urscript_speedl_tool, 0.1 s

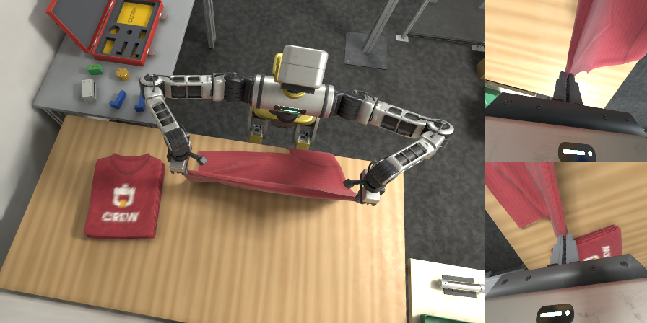R -204 1103 400, -2 99 -12, -16 -13 -98, 4. L 424 1103 295, -2 99 -13, 16 13 98, 4. Base. Camera 2104, 1 93 37, 100 -1 0

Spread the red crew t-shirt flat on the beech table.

speedl(in_tool([0.000, 0.066, 0.076, 0.10, 0.03, 0.01]), a=5) # right
rq_move(251) # right
speedl(in_tool([0.001, -0.069, 0.078, -0.10, -0.02, 0.00]), a=5) # left
rq_move(250) # left
set_base([0.000, 0.000, 0.00])
